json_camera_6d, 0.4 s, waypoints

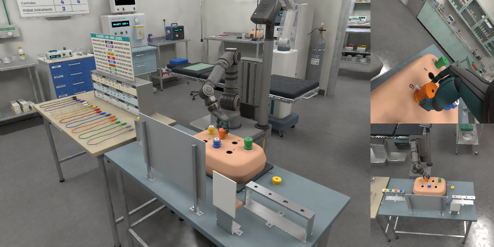R 194 37 1389, 4 91 40, 67 28 -69, 26, tips 13 12 104, 12 65 105, 6 37 54. Base. Camera 757, -4 -91 -40
{"arm": {"position": [0.194, 0.037, 1.389], "rotation": [0.745, -0.295, 0.598, 0.666, 0.276, -0.693], "gripper": 0.026, "thumb": [0.013, 0.012, 0.104], "index": [0.012, 0.065, 0.105], "middle": [0.006, 0.037, 0.054]}, "base": [0.000, 0.000, 0.000]}

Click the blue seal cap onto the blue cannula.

{"arm": {"position": [0.190, 0.007, 1.339], "rotation": [0.798, -0.300, 0.523, 0.599, 0.298, -0.743], "gripper": 0.036, "thumb": [0.013, 0.005, 0.104], "index": [0.012, 0.072, 0.105], "middle": [0.006, 0.037, 0.062]}, "base": [0.000, 0.000, 0.000]}
